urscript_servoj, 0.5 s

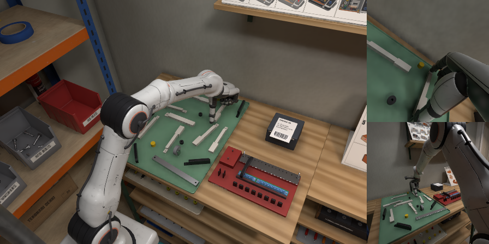R joints 10 31 86 2 29 -20, 792 -86 906, 2 0 -100, 100 -6 2, 99, tips 22 -15 175, 21 149 176, 9 62 106, -14 57 94, -30 56 84. Torso joints 443. Base. Camera -86 -450 1801, 58 38 -71, 47 -88 -9
servoj([0.1662, 0.5419, 1.5000, 0.0293, 0.5088, -0.3555])
rq_move(70)
set_thumb([0.022, -0.015, 0.175])
set_index([0.021, 0.149, 0.176])
set_middle([0.009, 0.062, 0.106])
set_ring([-0.014, 0.057, 0.094])
set_little([-0.030, 0.056, 0.084])
set_torso([0.443])
set_base([0.000, 0.000, 0.0000])

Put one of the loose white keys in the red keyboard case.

rq_move(110)
set_thumb([0.022, -0.006, 0.176])
set_index([0.021, 0.140, 0.178])
set_middle([0.009, 0.062, 0.105])
set_little([-0.030, 0.056, 0.085])
